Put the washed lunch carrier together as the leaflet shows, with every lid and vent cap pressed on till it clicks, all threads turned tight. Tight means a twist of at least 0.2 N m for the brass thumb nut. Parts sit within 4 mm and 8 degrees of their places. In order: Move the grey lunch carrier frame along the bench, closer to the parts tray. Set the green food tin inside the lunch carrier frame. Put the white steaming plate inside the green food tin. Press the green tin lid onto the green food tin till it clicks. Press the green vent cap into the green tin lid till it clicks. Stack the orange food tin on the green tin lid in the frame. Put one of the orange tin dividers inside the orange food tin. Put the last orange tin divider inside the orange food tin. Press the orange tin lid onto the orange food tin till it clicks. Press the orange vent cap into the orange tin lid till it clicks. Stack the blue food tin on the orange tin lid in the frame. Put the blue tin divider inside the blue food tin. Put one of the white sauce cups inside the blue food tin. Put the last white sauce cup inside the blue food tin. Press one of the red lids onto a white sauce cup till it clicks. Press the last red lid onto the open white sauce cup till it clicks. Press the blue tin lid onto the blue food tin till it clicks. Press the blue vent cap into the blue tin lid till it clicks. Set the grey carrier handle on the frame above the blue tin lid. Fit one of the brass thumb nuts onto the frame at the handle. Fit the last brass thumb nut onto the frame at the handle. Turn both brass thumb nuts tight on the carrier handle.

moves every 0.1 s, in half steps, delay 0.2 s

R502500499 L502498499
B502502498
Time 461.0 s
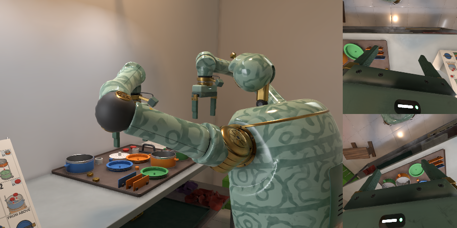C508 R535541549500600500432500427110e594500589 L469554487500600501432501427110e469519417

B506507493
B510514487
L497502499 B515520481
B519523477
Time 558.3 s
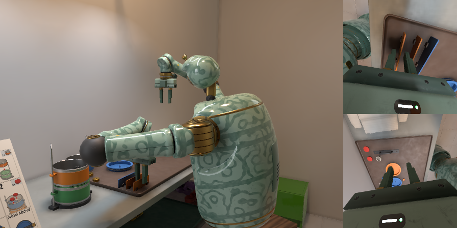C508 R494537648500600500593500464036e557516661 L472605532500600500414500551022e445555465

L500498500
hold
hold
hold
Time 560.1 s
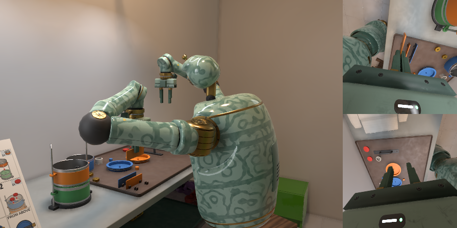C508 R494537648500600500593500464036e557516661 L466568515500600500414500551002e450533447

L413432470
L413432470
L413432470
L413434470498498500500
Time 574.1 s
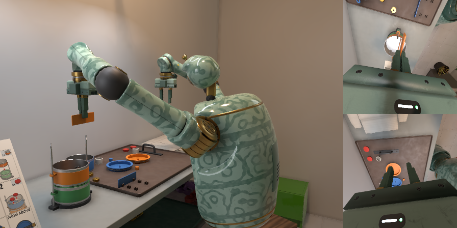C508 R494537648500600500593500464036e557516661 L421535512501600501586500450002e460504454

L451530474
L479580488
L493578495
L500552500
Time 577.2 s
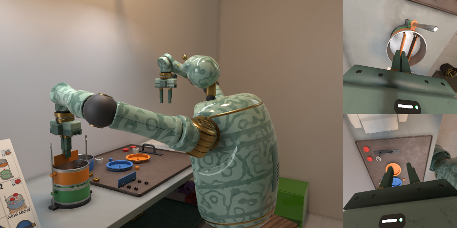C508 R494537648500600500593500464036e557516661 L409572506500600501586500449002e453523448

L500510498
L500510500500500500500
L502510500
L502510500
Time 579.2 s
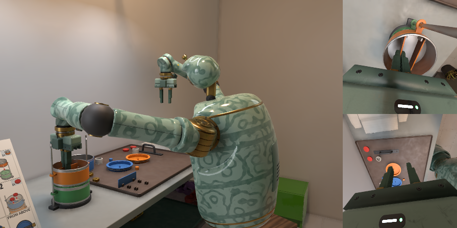C508 R494537648500600500593500464036e557516661 L408584506500600501586501449002e452529447

L502506500
hold
hold
L500502500500500500512
hold
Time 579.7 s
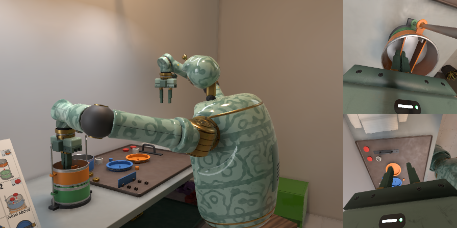C508 R494537648500600500593500464036e557516661 L408586506500600501586501449002e452530447

hold
hold
hold
hold
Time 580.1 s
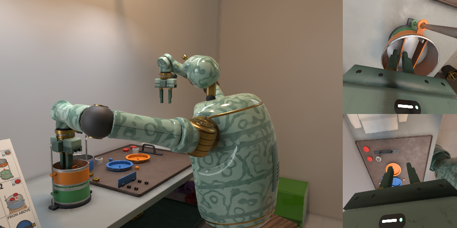C508 R494537648500600500593500464036e557516661 L408587506500600501586501449014e451530447

hold
hold
hold
L502480500
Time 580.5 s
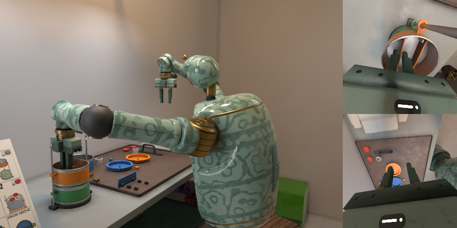C508 R494537648500600500593500464036e557516661 L408587506500600501586501449014e451530447

L502460500
L500436500
L500420500
L500408500
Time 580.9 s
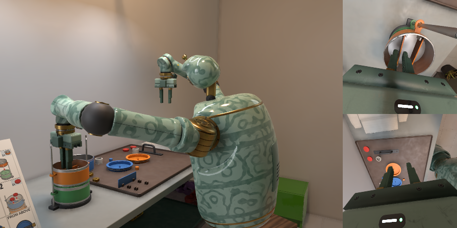C508 R494537648500600500593500464036e557516661 L408581506500600501586501449014e452528447

L502406500
L502412500
L500422498
L500442500
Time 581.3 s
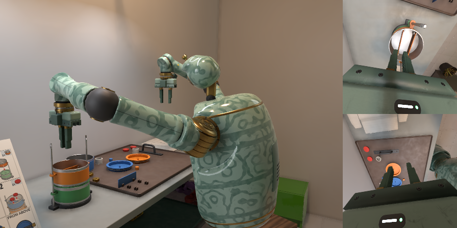C508 R494537648500600500593500464036e557516661 L408561506500600501586501449014e454518450

L500464500
L500484498
hold
hold
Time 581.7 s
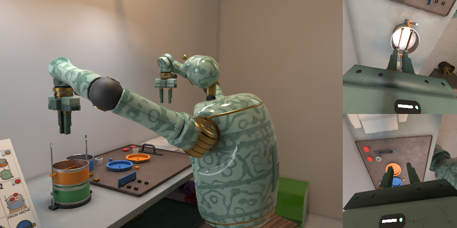C508 R494537648500600500593500464036e557516661 L408550506500600501586501449014e456512453

hold
B500499500
B500493496
B499481489
B499468483
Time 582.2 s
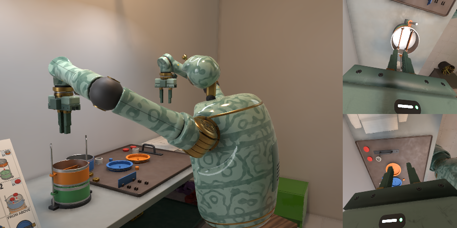C508 R495537648500600500593500463036e557516661 L408550506500600501586501449014e456511453

B499457477
B498451473
B498448472
B498450473
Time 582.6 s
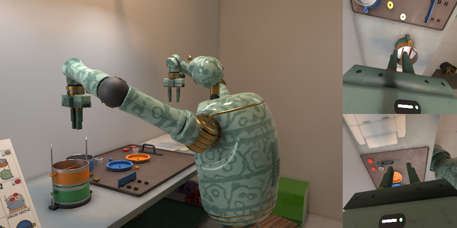C508 R508537667500600500591500458036e569516673 L414550530500600501583501444014e458511471

B498455475
B498463480
B499475487
B500488494
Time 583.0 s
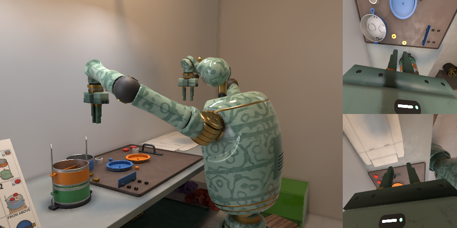C508 R529537691500600499587500451036e591516693 L424550562500600500578501437014e463511500

hold
hold
hold
hold
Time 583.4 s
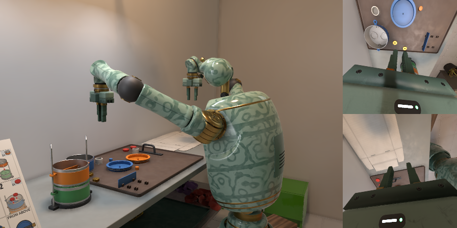C508 R533537695500600500586500450036e598516698 L426550568500600501577501436014e466511509

hold
hold
L508508510500506500518
L518520525500512500500
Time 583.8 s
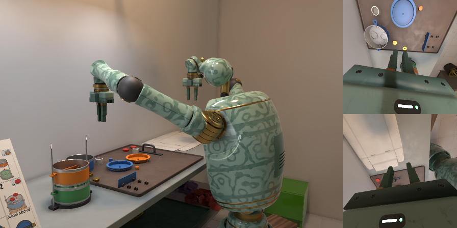C508 R534537695500600500586500449036e598516698 L426550568500600501577501436014e465511509

L530536544500520500500
L539552562500530500500
L546560572500534500500
L549562575500536500500
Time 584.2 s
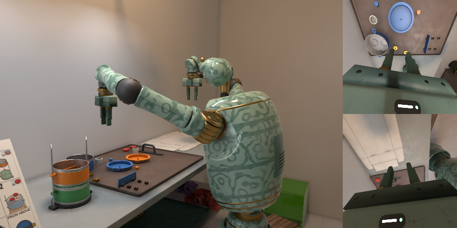C508 R534537695500600500586500449036e598516698 L431556575500600501569501427032e464513511

L549562575500536500500
L549564575502536499500
L549564575502536499500
L549562575502536499500
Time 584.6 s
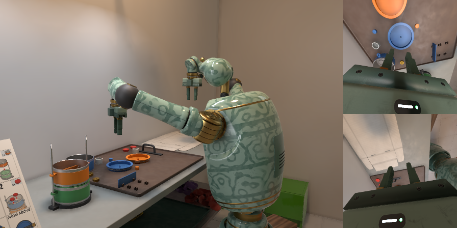C508 R534537695500600500586500450036e598516698 L441570592500600500546500411032e461519521

L549562575500536500500
L547562576500536500500
L546564574500536500500
L544564569503534501500
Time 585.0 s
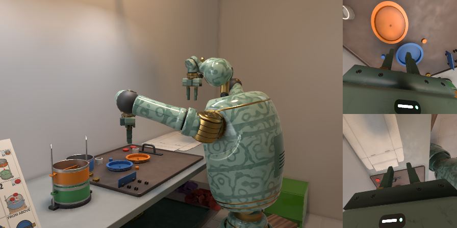C508 R534537695500600500586500450036e598516698 L452584609500600500520500402032e460525535

L532560548503524501500
L514550525
L503528507500502500500
hold
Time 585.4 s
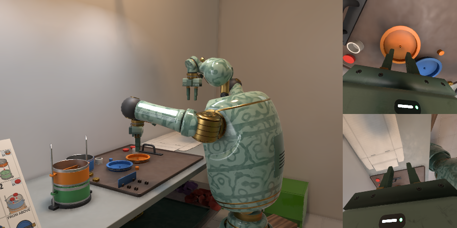C508 R534537695500600500586500450036e598516698 L460598622500600500500500400032e461533549

hold
hold
hold
L502516493
L502534488503500501500
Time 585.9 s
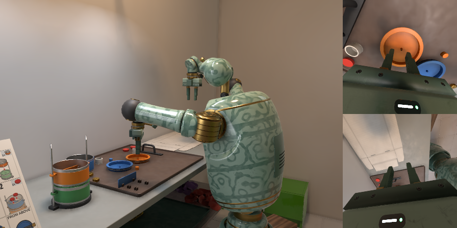C508 R534537695500600500586500450036e598516698 L460600622500600500499500400032e462535550

L501538491
L500532496
L500518500
hold
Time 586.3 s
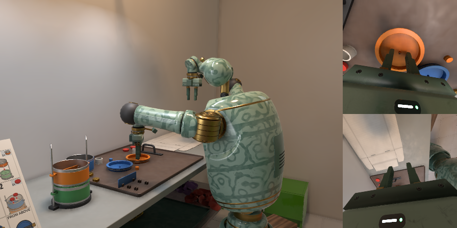C508 R533537695500600500586500450036e598516698 L460607621500600501499501400032e460539549

hold
L502498499500502500468
hold
L502498499500500500500
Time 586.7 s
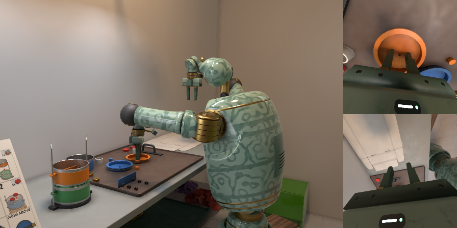C508 R534537695500600500586500450036e598516698 L460609621500600501499501400032e460540549

hold
L499498498
hold
hold
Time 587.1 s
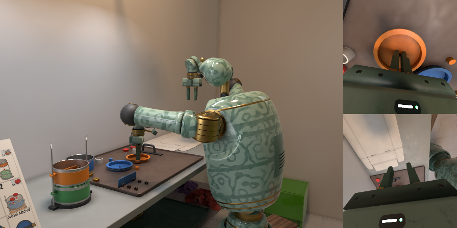C508 R533537695500600500586500450036e598516698 L460609621500600501499501400007e460540549

hold
L500476496
L497452488500496500500
L486438465500476500500
L477434442500454500500
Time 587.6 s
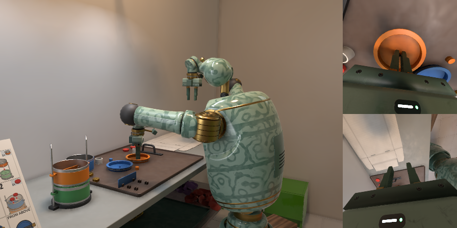C508 R533537695500600500586500450036e598516698 L460607620500600501499501400007e460539548

L471438427499444498500
L468442420499442498500
L468444418500442500500
L470442417498440501500
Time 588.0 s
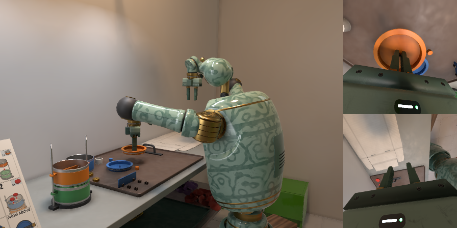C508 R533537695500600500586500450036e598516698 L455593609500600501528501404007e458531536

L470444417497440499500
L468444418499440498500
L468444418500442500500
L467444416498440501500
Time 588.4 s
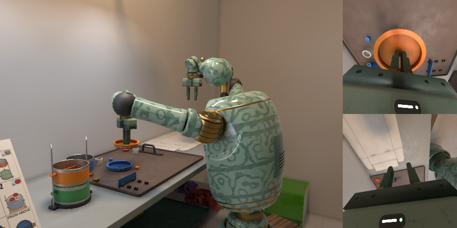C508 R534537695500600500586500450036e598516698 L448581591500600501567501425007e458526519

L468444418497440499500
L468444418497440499500
L465444417498440501500
L468444418500442500500
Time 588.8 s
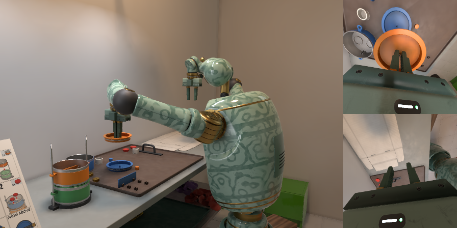C508 R534537695500600500586500450036e598516698 L441569574500600501592500461007e462522504

L468444418500442500500
L469446422498444501500
L475456437498454501500
L482470455498466501500
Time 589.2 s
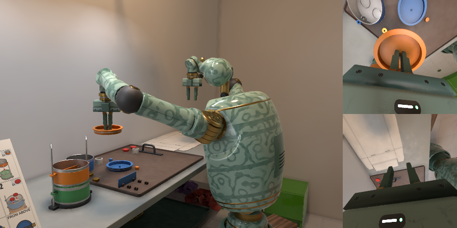C508 R533537695500600500586500450036e598516698 L434557556500600501600500505007e467519493

L489480472498478501500
L493488483497488499500
L496494491
hold
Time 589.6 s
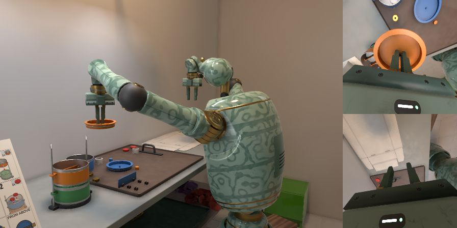C508 R533537695500600500586500449036e598516698 L430550545500600501595500532007e470517489

hold
hold
B500504505
B498515518
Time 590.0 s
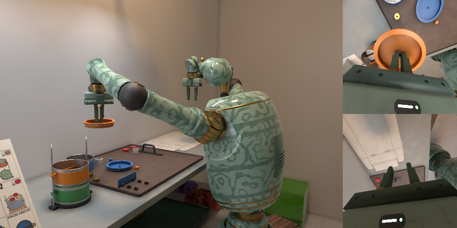C508 R533537695500600500586500450036e598516698 L429549544500600500594500534007e470516489

B496528535
B495537547
B495537548
B495531540
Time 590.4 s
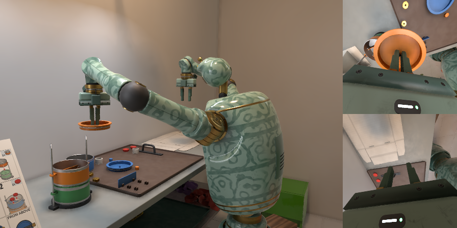C508 R521537683500600499590500456036e588516693 L427549525500600499591500540007e472516477

B497518523
hold
hold
hold
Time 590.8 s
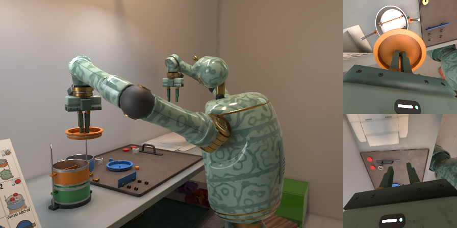C508 R504537664500600500594500465036e567515679 L428549497500600501587499549007e478516451

hold
hold
L483498506
L464500515
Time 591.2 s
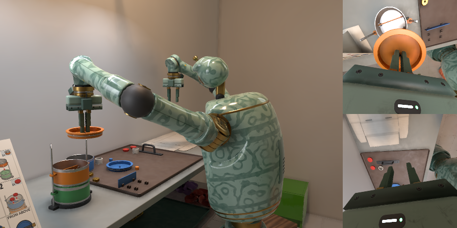C508 R505537665500600500594500465036e567516679 L428549499500600500587500549007e478516451

L445508521498500500500
L435518522
L450546516
L475574509500502502500
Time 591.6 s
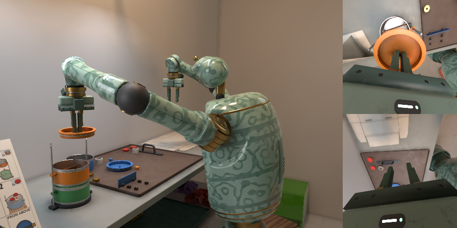C508 R505537665500600500594500465036e567516679 L418550502501600499587500549007e474515458

L490582502
L500576498
L502556500
L502536502
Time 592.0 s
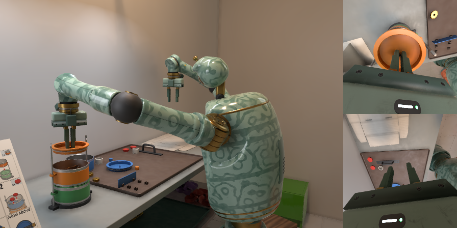C508 R505537665500600500594500465036e567516679 L412566504500600499587500549007e469522461

L502516500
hold
hold
hold
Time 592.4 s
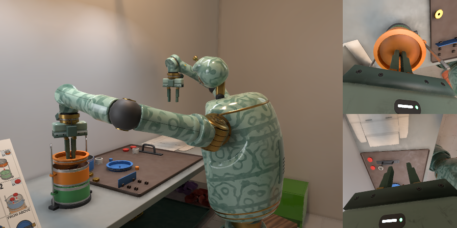C508 R505537665500600500594500465036e567516679 L413573504500600499587500549007e468526459

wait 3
L499508496
L499516494
L499518494
L502518498
L502518500
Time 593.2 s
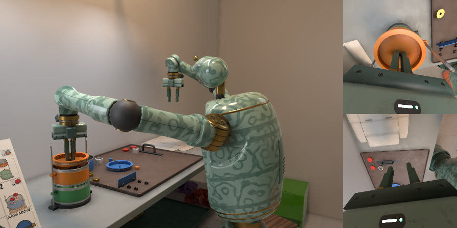C508 R505537665500600500594500465036e567516679 L412575503500600499587500549007e468527458

L502520500
L502524498
L500528498
L500520500
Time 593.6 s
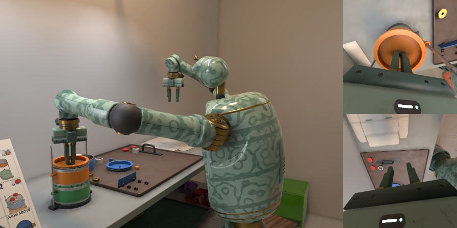C508 R505537665500600500594500465036e567516679 L412578503499600501587500549007e468529457

L500524500
hold
L500526500
hold
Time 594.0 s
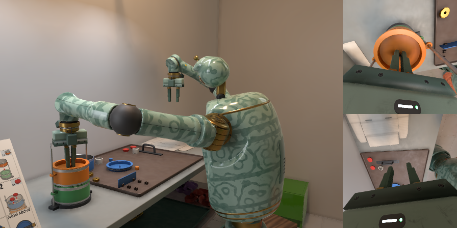C508 R505537665500600500594500465036e567516679 L412580503499600500587501549007e468530457

hold
hold
L500514500
L500504500500500498517
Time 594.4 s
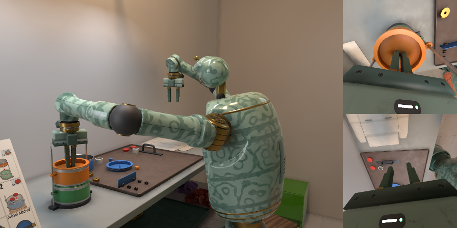C508 R505537665500600500594500465036e567516679 L412580503499600499587501549007e468530457

L500502500
hold
hold
hold
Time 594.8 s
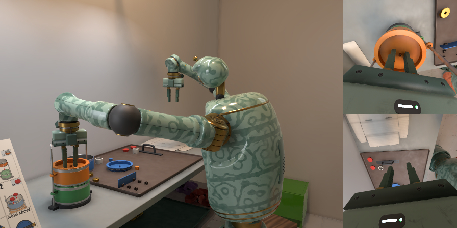C508 R505537665500600500594500465036e567516679 L412580503500600499587500549023e468530457

hold
hold
hold
hold
